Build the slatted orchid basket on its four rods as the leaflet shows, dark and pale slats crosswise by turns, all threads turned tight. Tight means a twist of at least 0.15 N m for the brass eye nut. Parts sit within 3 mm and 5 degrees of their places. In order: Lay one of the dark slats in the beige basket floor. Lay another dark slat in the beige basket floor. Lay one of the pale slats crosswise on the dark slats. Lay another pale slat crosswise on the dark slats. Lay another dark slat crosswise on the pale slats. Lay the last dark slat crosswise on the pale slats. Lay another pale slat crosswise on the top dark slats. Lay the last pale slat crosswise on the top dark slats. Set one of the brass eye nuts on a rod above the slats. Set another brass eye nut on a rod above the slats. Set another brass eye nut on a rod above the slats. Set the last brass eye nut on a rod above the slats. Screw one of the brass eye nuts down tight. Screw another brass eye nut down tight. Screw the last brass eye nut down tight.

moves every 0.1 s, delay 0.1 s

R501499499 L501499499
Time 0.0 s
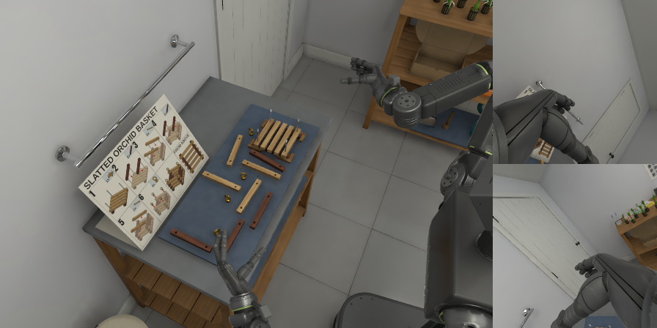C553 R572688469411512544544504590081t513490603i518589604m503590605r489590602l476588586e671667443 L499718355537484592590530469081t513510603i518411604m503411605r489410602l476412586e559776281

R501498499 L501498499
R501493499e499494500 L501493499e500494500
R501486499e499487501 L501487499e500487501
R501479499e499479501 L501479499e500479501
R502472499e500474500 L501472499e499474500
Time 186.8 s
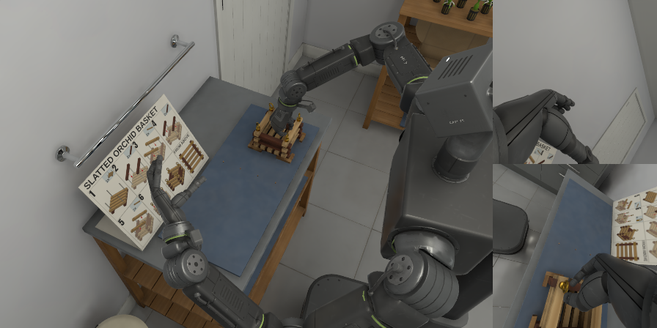C553 R536764482531588536434547441005t513527605i513553605m506536562r491534556l482533550e604683492 L467676375537484592590530469081t513510603i518411604m503411605r489410602l476412586e527734301

R506500497503423497500e491499499
R506499498503423497500e492498499
R506499499503423497500e496496500
R506500501503423497500
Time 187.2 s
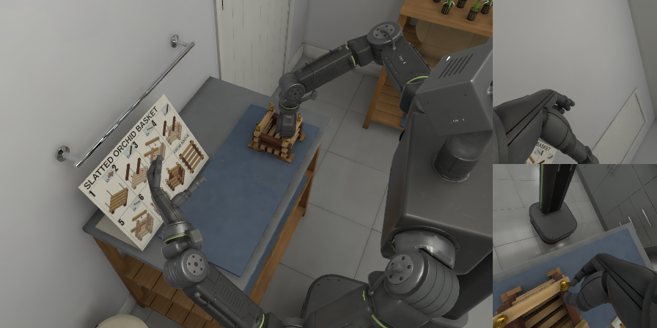C553 R537764482488586549514551415005t513527605i513553605m506536562r491534556l482533550e602683492 L467676375537484592590530469081t513510603i518411604m503411605r489410602l476412586e527733301

R505501501502431497500
R504502502502446498500
R503508501501464499500
R502517500501481499500
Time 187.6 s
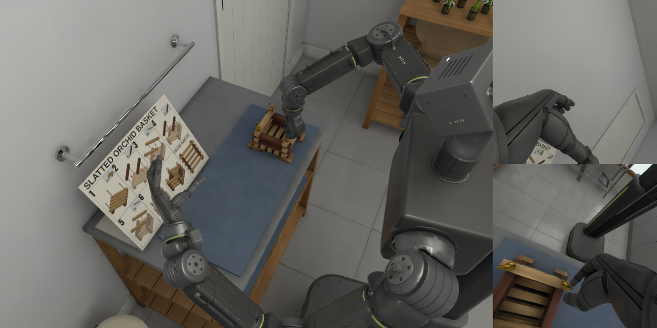C553 R537764482462586535563551442005t513527605i513553605m506536562r491534556l482533550e602683492 L467676375537484592590530469081t513510603i518411604m503411605r489410602l476412586e527734301

R500520499500505500500
R498516497499535501500
R497509496498558502500e494502499
R496503496498571503500e495502499
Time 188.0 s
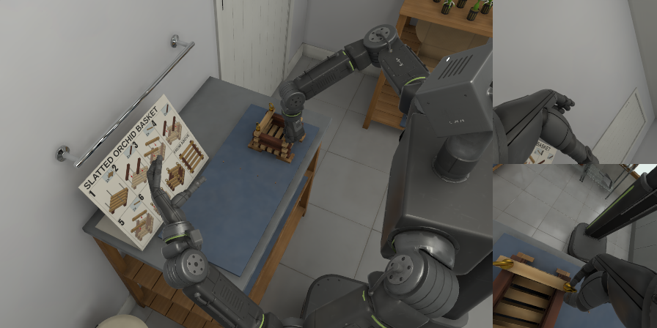C553 R537771482470586541549551429005t513527605i513553605m506536562r491534556l482533550e600685491 L467676375537484592590530469081t513510603i518411604m503411605r489410602l476412586e527734301

R496500498497575503500e499499500
R495499498497576503500i500499500
R495499500497577503500
R495499501497577503500
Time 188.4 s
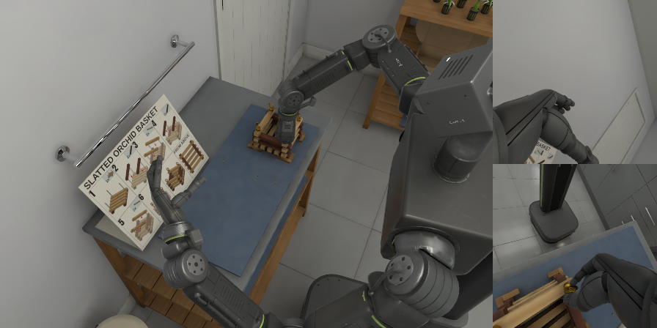C553 R537771482509587549476549416007t512526605i513553606m506536562r491534556l482533550e600685491 L467676375537484592590530469081t513510603i518411604m503411605r489410602l476412586e527734301

R496499502497577503500
R497498503497577504500e507498501
R498499504497577504500
R499499505497577504500i500498500
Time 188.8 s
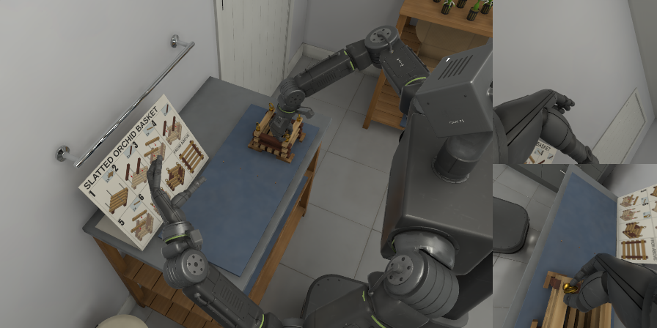C553 R536771482537589527423546457007t512526605i513553606m506536562r491534556l482533550e601686491 L467676375537484592590530469081t513510603i518411604m503411605r489410602l476412586e527734301

R500499505497577503500t501502500
R502499505497577503500
R503499504497577503500
R504499504498577503500i499498499e503501500
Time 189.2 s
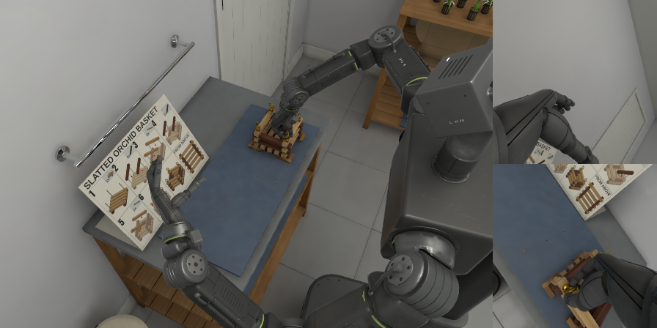C553 R536771483541590487415543531006t512526605i513553606m506536562r491534556l482533550e604686492 L467676375537484592590530469081t513510603i518411604m503411605r489410602l476412586e527734301

R504499503498572503500t501501499e502499500
R504499502498564502500
R503494501499544502500i500498499
R502485500500519501500
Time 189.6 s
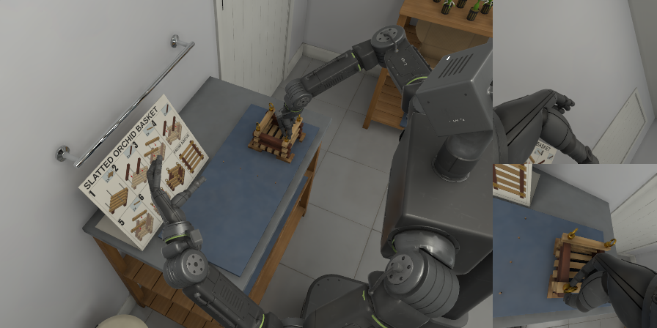C553 R537771483516590460462543582006t513526604i513553605m506536562r491534556l482533550e606686492 L467676375537484592590530469081t513510603i518411604m503411605r489410602l476412586e527733301

R500480499501488500500t501502500i500498499
R498480497502459498500
R497485496502439497500t500500501
R497491495503428497500t499499500i499501500
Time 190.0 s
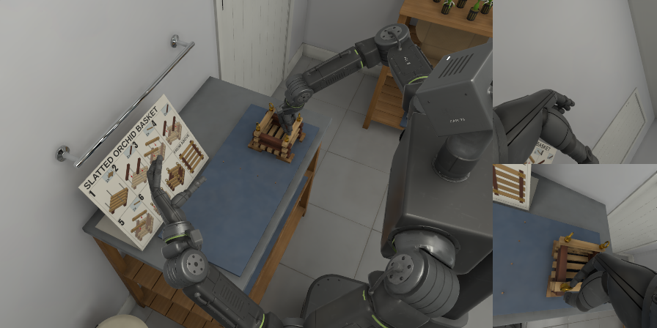C553 R537765483526591467443542570003t513527604i513551604m506536562r491534556l482533550e608684492 L467676375537484592590530469081t513510603i518411604m503411605r489410602l476412586e527733301

R498497495503425497500e493498500
R499499494503424498500i500502501e491497500
R500499494503424498500i500501501
R501499494503423498500
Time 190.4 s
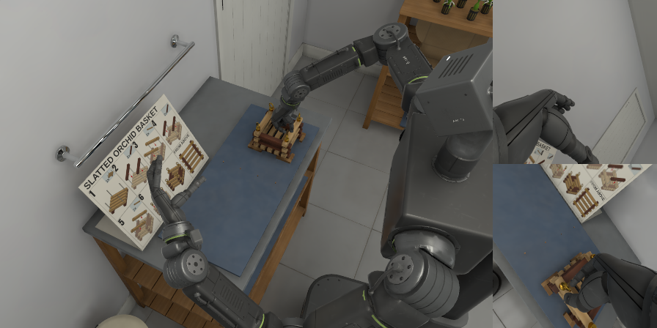C553 R536764482543590497411543514005t513527604i513552605m506536562r491534556l482533550e606684492 L467676376537484592590530469081t513510603i518411604m503411605r489410602l476412586e527734301

R502499494503423497500
R503500494503423497500
R504500495502424497500e489500499
R505500496502424497500e490499499
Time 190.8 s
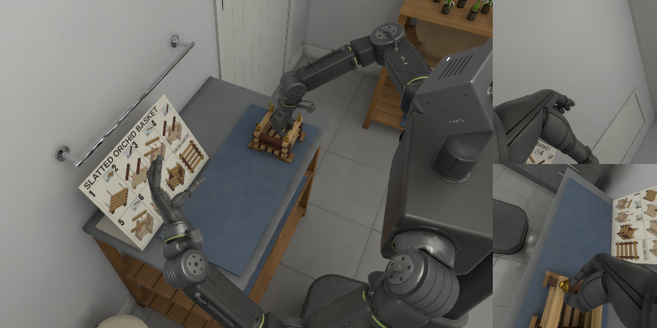C553 R537764482531588536433547442005t512526604i513552606m506536562r491534556l482533550e604684492 L467676375537484592590530469081t513510603i518411604m503411605r489410602l476412586e527734301

R505499497502424497500e491499499
R506499499503423497500e493500499
R506499500503423497500e497498500
R506500501503423497500e498499500
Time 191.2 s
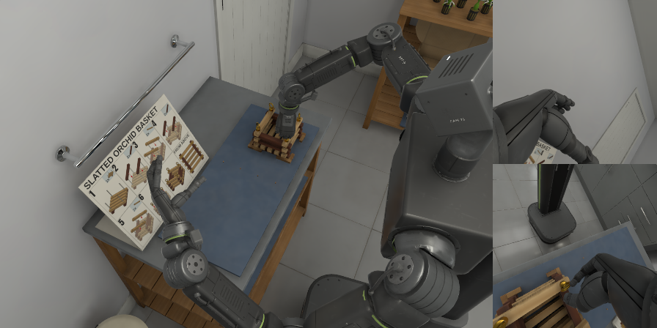C553 R537764482494586550503550414005t512526604i513552606m506536562r491534556l482533550e602683492 L467676375537484592590530469081t513510603i518411604m503411605r489410602l476412586e527733301

R505501501502432498500e498499500
R504502501502446498500
R503508501501464499500
R502517500501480499500
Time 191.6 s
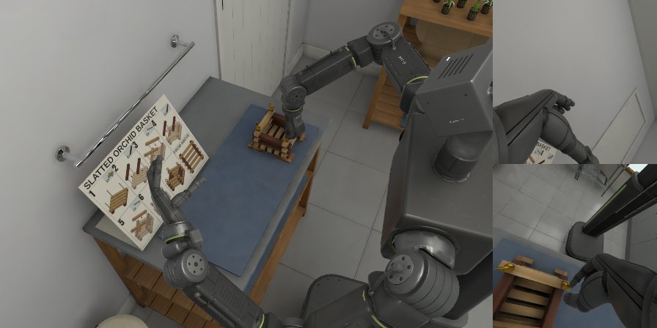C553 R537765482463586535561551440005t512526604i513552606m506536562r491534556l482533550e602683492 L467676375537484592590530469081t513510603i518411604m503411605r489410602l476412586e527734301

R500520499500505500500
R498516497499534501500
R497508496498558502500
R496503497498571503500e496503499
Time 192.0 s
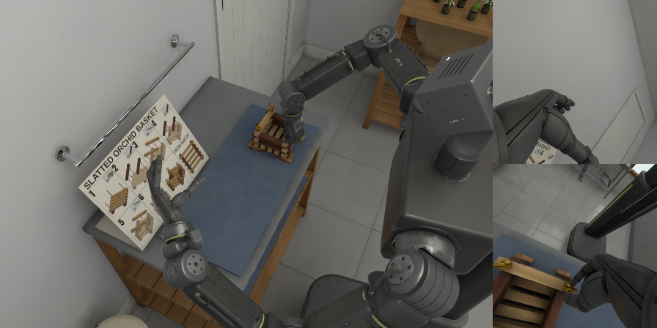C553 R537771482467586539555551434005t512526604i513552606m506536562r491534556l482533550e600685491 L467676375537484592590530469081t513510603i518411604m503411605r489410602l476412586e527734301

R496500498497575503500e499500500
R495500499497576503500
R495500500497576503500i499501500
R495500501497576503500t502501501
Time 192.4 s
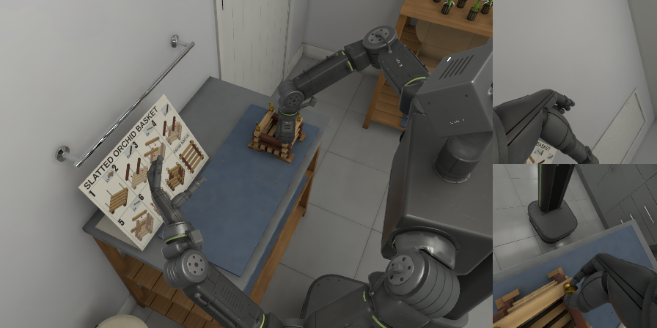C553 R537771482504587550484550415006t511526604i513552605m506536562r491534556l482533550e600686491 L467676375537484592590530469081t513510603i518411604m503411605r489410602l476412586e527734301

R496499503497576503500
R497499504497577504500e507498501
R498499504497577503500t501502500
R499499504497576503500
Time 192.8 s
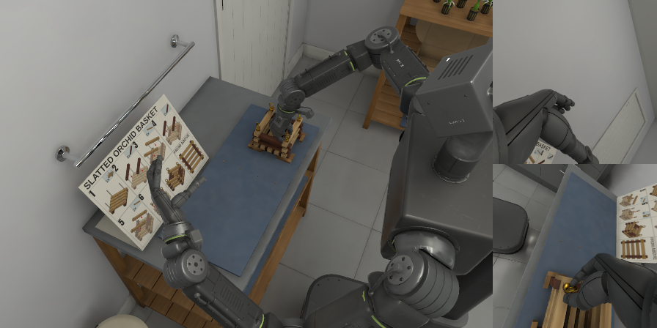C553 R536771482538589527422546457006t513526605i513553606m506536562r491534556l482533550e602686491 L467676375537484592590530469081t513510603i518411604m503411605r489410602l476412586e527734301

R500499505497576503500t501501499
R501499505498576503500
R502499505498577503500i500499500
R503499504498577503500e503501500
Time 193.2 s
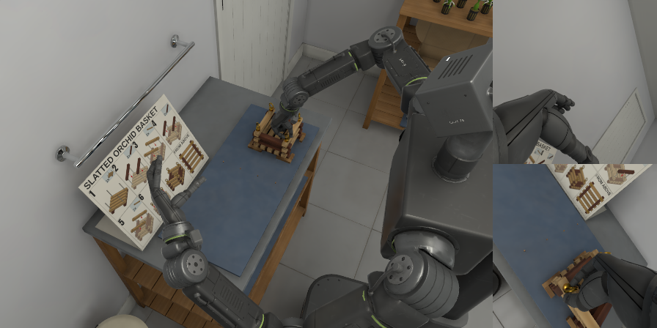C553 R536771483541590487416543531006t513526605i513553606m506536562r491534556l482533550e604686492 L467676375537484592590530469081t513510603i518411604m503411605r489410602l476412586e527734301

R505499503498572503500t501502499i500498499e502500500
R505499502498564503500e501499500
R504499501499548502500
R502499500499528501500
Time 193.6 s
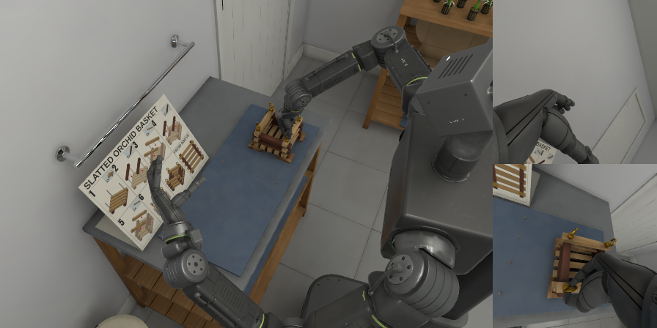C553 R537771483516590460462543582006t513526604i513553605m506536562r491534556l482533550e606686492 L467676375537484592590530469081t513510603i518411604m503411605r489410602l476412586e527734301

Rt500502500
hold
hold
hold
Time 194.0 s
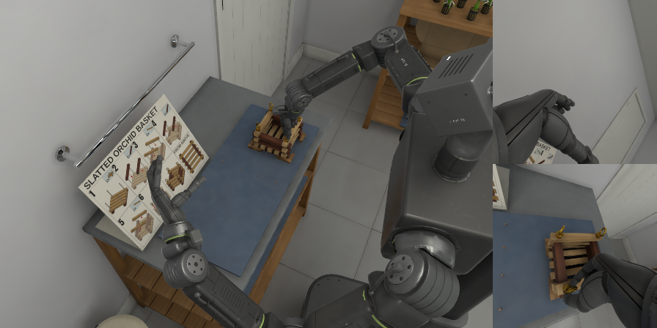C553 R537771483508590457476543587006t512526604i513552605m506536562r491534556l482533550e606686492 L467676375537484592590530469081t513510603i518411604m503411605r489410602l476412586e527734301

R501489499501494500500i500499500
R500480499501486500500t501503499
R499478498502468499500
R498482497502450498500t501500500
R497489496502438498500t500498501
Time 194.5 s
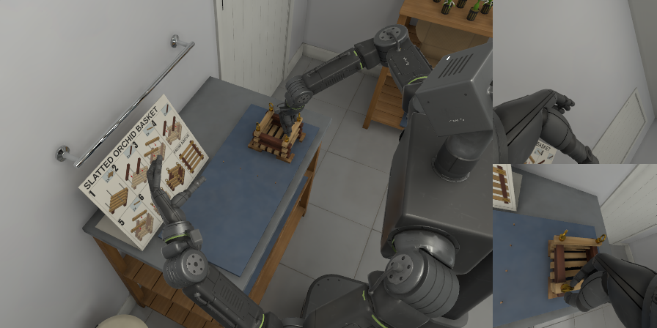C553 R537767483515590460464543583003t513528604i513552605m506536562r491534556l482533550e608685492 L467676376537484592590530469081t513510603i518411604m503411605r489410602l476412586e527734301

R497494495502433498500i500501501
R498498495503431498500i500501500
R499499494503431498500e491498500
R500499495503431498500e490496500
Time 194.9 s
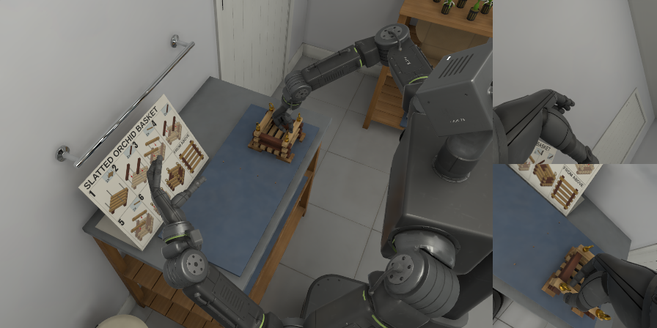C553 R536764483539590483418543539005t513526605i513552606m506536562r491534556l482533550e607685492 L467676375537484592590530469081t513510603i518411604m503411605r489410602l476412586e527734301

R501499495503431498500
R502499495503431498500
R503499494503431497500
R504499495503431497500
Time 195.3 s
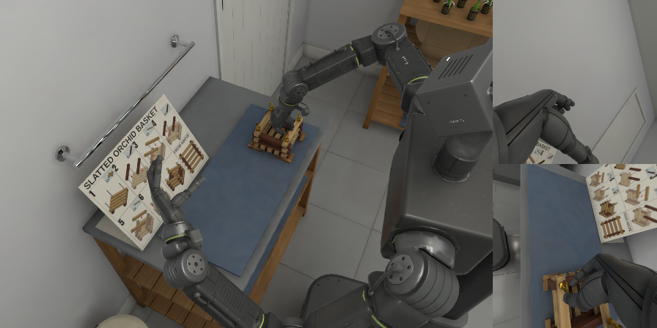C553 R536764482540589520416545471005t513526605i513552605m506536562r491534556l482533550e605684492 L467676375537484592590530469081t513510603i518411604m503411605r489410602l476412586e527734301

R505500496502430497500
R505500497502430497500
R505500498502430497500e492500499
R505499499503431498500e495497500
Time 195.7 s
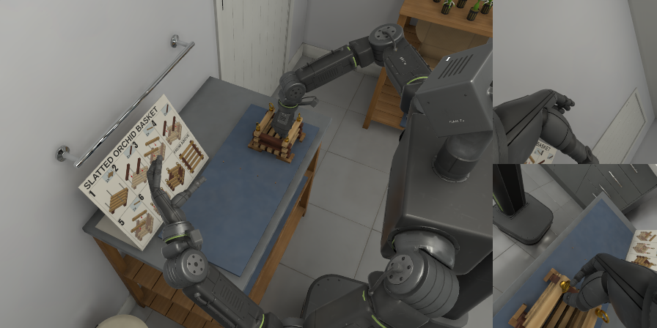C553 R537764482511587548471549418005t513526605i513552605m506536562r491534556l482533550e603684492 L467676375537484592590530469081t513510603i518411604m503411605r489410602l476412586e527734301

R505499499503431498500
R506499500503431498500
R505500501503433497500
R504501502502444497500
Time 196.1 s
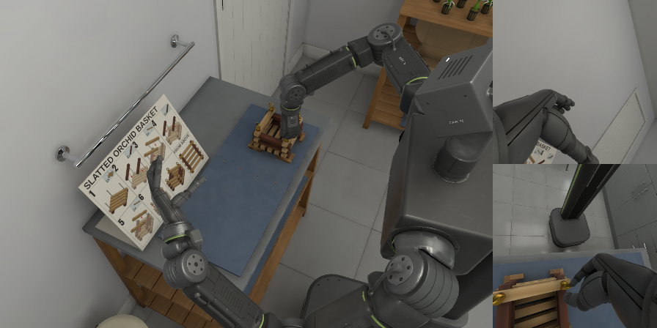C553 R537764482478586547531551420005t513526605i513552605m506536562r491534556l482533550e603684492 L467676375537484592590530469081t513510603i518411604m503411605r489410602l476412586e527734301

R502505501502459498500
R501513500501476499500
R501520499500492500500
R500519498499518500500e489505498
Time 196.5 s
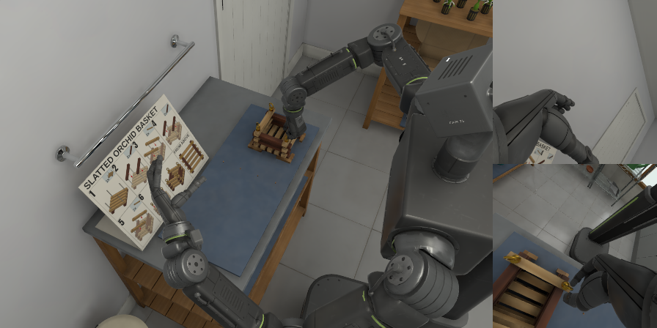C553 R537767482458586530570551450005t513526605i513552605m506536562r491534556l482533550e602685492 L467676375537484592590530469081t513510603i518411604m503411605r489410602l476412586e527734301

R498512497499543502500e490504498
R497505496498560502500e495501499
R497501497498567503500e497503499
R496499498497568503500
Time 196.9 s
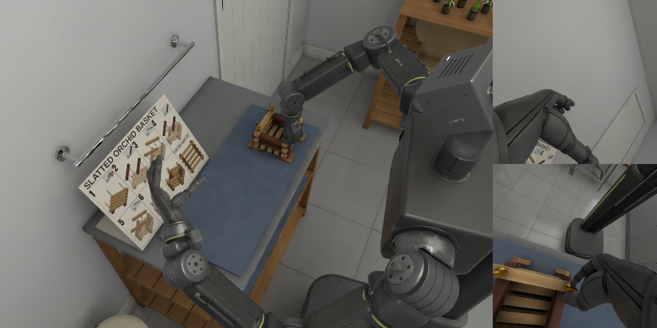C553 R537771482471586543546552428005t513526605i513552605m506536562r491534556l482533550e600686491 L467676375537484592590530469081t513510603i518411604m503411605r489410602l476412586e527733301

R496499499497569503500
R496499500497569503500
R496500501497569503500i499500501e503499501
R496499502497569503500
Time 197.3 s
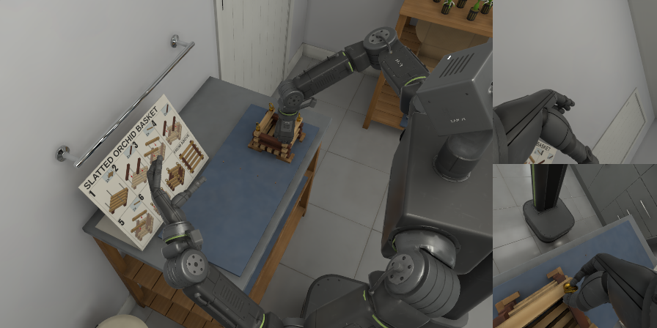C553 R537771482507587549480550416006t512526605i513553605m506536562r491534556l482533550e600687491 L467676375537484592590530469081t513510603i518411604m503411605r489410602l476412586e527733301

R497499503497569503500i499499500
R497499503497570503500t501502499
R499500504497570503500t500501499
R499499504498570503500t500501500
